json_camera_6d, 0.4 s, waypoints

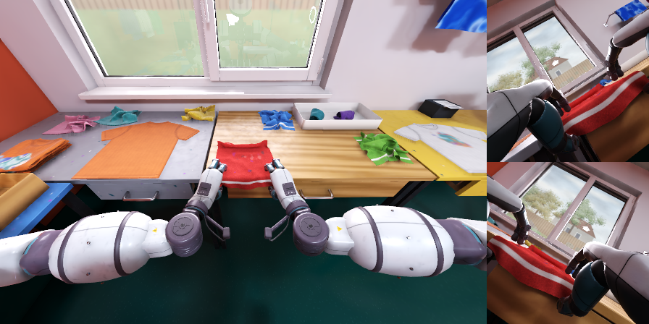R 104 65 623, -14 -3 99, -11 -99 -4, 57, tips 22 19 153, 30 97 155, 6 96 155. L -87 65 623, 11 -2 99, -11 99 4, 57, tips 22 -19 154, 30 -97 155, 6 -96 154. Base. Head 0 42. Camera 1221, 0 -74 -67
{"right": {"position": [0.104, 0.065, 0.623], "rotation": [-0.985, 0.111, -0.134, -0.106, -0.993, -0.043], "gripper": 0.057, "thumb": [0.022, 0.019, 0.153], "index": [0.030, 0.097, 0.155], "middle": [0.006, 0.096, 0.155]}, "left": {"position": [-0.087, 0.065, 0.623], "rotation": [0.987, 0.117, -0.110, -0.114, 0.993, 0.035], "gripper": 0.057, "thumb": [0.022, -0.019, 0.154], "index": [0.030, -0.097, 0.155], "middle": [0.006, -0.096, 0.154]}, "base": [0.000, 0.000, 0.000], "head": [0.001, 0.732]}

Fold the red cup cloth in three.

{"right": {"position": [0.104, 0.064, 0.618], "rotation": [-0.985, 0.111, -0.134, -0.106, -0.993, -0.042], "gripper": 0.044, "thumb": [0.022, 0.025, 0.153], "index": [0.030, 0.088, 0.155], "middle": [0.006, 0.088, 0.154]}, "left": {"position": [-0.086, 0.065, 0.618], "rotation": [0.987, 0.118, -0.109, -0.115, 0.993, 0.034], "gripper": 0.044, "thumb": [0.022, -0.025, 0.154], "index": [0.030, -0.087, 0.155], "middle": [0.006, -0.088, 0.154]}, "base": [0.000, 0.000, 0.000], "head": [0.001, 0.732]}
